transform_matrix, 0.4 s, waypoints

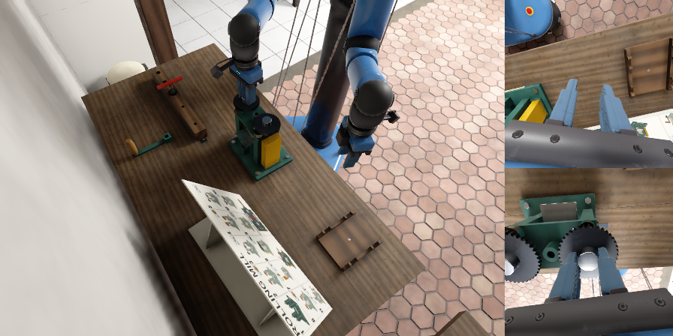R 442 139 208, 0 0 -100, 10 -99 0, 27. L 334 470 191, 0 0 -100, 42 91 0, 33. Base. Camera 796 718 880, -28 -45 -85, -83 55 -1
right matrix: 0.995 0.103 -0.004 0.442 0.103 -0.995 0.001 0.139 -0.004 -0.001 -1.000 0.208; gripper: 0.027
left matrix: -0.906 0.424 0.004 0.334 0.424 0.906 -0.001 0.470 -0.004 0.001 -1.000 0.191; gripper: 0.033
base: 0.000 0.000 0.000

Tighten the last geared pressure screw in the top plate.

right matrix: 0.717 -0.697 -0.002 0.442 -0.697 -0.717 0.003 0.138 -0.004 -0.001 -1.000 0.208; gripper: 0.000
left matrix: -0.906 0.424 0.004 0.334 0.424 0.906 0.000 0.470 -0.004 0.001 -1.000 0.191; gripper: 0.032
